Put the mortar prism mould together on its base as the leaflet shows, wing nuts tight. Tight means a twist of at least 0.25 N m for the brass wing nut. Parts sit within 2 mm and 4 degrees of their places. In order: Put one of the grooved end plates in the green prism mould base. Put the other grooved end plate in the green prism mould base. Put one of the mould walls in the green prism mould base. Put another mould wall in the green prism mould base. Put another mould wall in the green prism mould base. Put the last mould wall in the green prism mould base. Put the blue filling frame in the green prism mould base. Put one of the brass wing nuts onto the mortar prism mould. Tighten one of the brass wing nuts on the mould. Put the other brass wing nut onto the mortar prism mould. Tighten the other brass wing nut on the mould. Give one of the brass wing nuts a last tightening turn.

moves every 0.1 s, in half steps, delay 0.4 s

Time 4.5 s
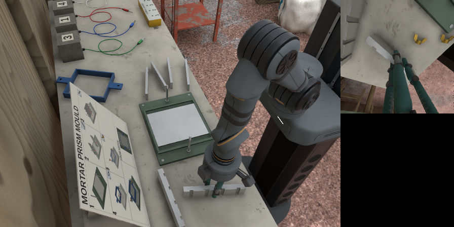C550 R531712356500600501497499600028e542580362

R473420563498494501500
R460454596498492501500
R455480615500492500500e488494560
R451490621500492500500e479500541
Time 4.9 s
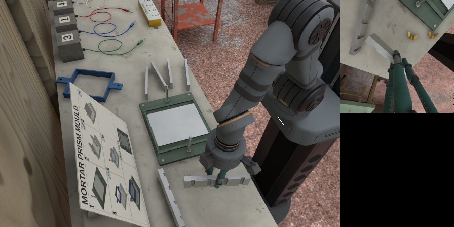C550 R531693357500600501497499600028e557569372

R454494618501492502500e474506535
R457492618502490503500e470508540
R456494620502490503500e464508548
R452494622501490502500e454506555
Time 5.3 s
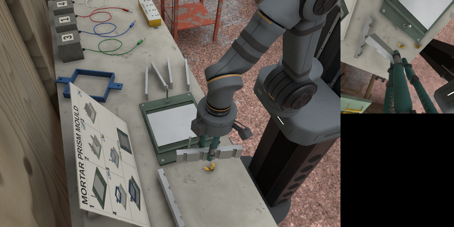C550 R524682375500600500491500600028e562564387

R452492622501492502500e453508561
R453492619501492502500
R454492618501490502500
R456494617501490502500
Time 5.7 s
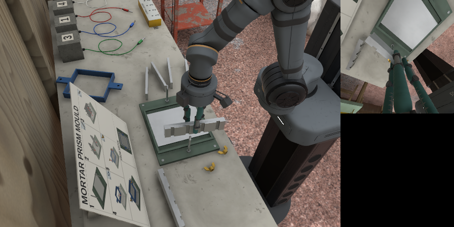C550 R515682400500600499484501599028e555565396

R458500610501492502500
R465510595501494502500
R478536560501496502500
R491562527
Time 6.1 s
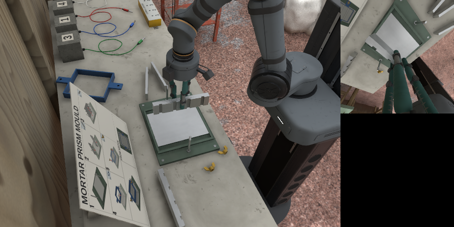C550 R504682430500600500475501597028e541567415

R500576503
R500576497
R502558496
R503534498
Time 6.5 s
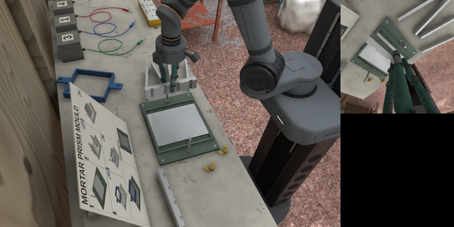C550 R497687447500600500471500596028e533571425

R503510498
hold
R502492496
hold
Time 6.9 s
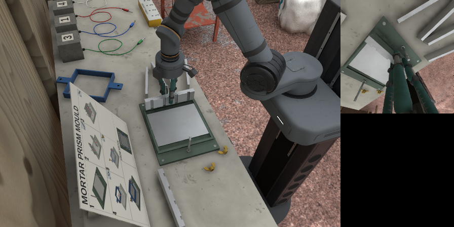C550 R497705448500600500471500596028e522580432

hold
hold
hold
hold
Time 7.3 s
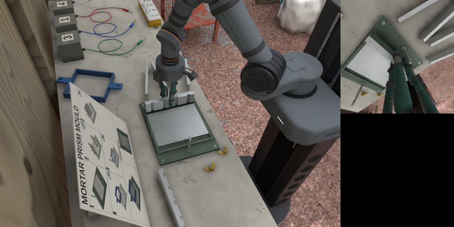C550 R497706447500600500471500596028e522580432

R503492500
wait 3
R500498497
R500502497
R500504497
R502502499
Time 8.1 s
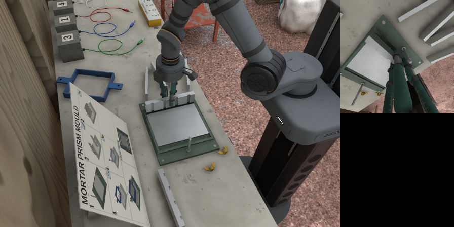C550 R497706447500600500471500596028e522580432

hold
R502494499498498501500
R502494499498500501500
hold
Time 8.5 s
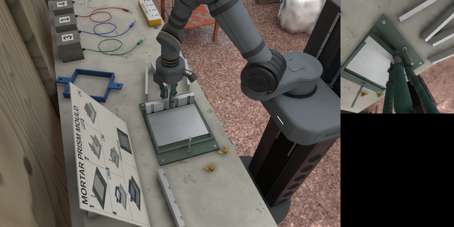C550 R497708447500600500471500596028e521581432

R502492499
hold
R502496499
R502500499
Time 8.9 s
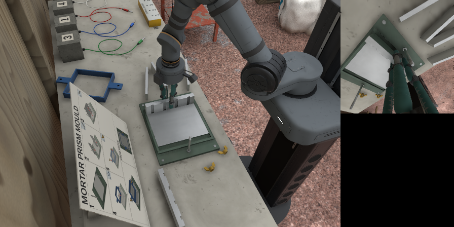C550 R497709447499600500471500596028e521582432

R502500499
hold
hold
R502500499500500500518
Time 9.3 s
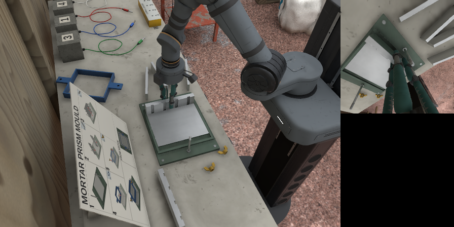C550 R497709447499600500471500596028e521582432

hold
hold
hold
hold
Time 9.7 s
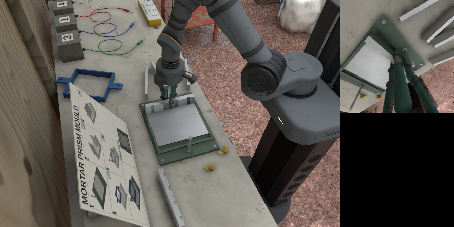C550 R497710447499600500471500596028e520583433

hold
hold
hold
hold
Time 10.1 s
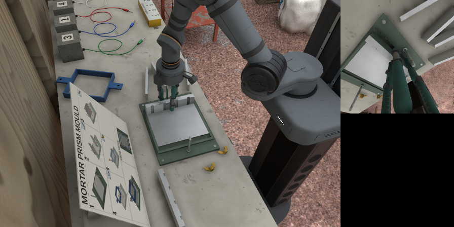C550 R497710447499600500471500596046e520583432

hold
R498500501
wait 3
R500486500
R500468500
R500442500
R501420494500498500500
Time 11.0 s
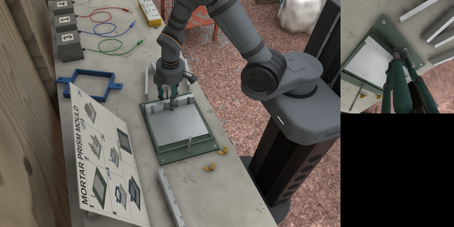C550 R497710447499600500471500596046e520583433

R501410472500486500500
R501418442500472500504
R499448410499460498500
R500478389500450497500
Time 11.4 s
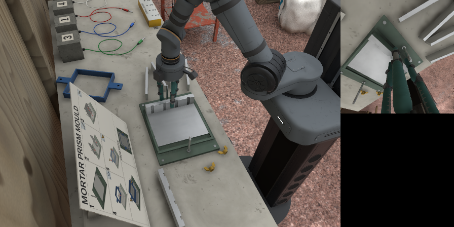C550 R497703447499600500471500596046e524578430

R499496380500444497500
R498500378499444498500
R499500380499444498500
R500500379498444501500
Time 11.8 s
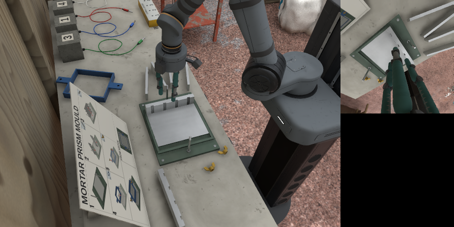C550 R497686436498600500454499589050e535569419

R499500380498444501500e510506434
R499500380499446498500
R500500382499446498500
R498500383498446501500
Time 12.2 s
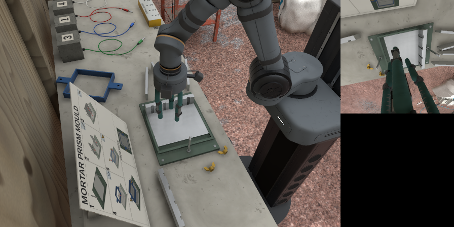C550 R496686406500600501418500558050e537569401

R498500383498446501500
R500500382497446500500
R499508387497448500500
R497518401498454501500
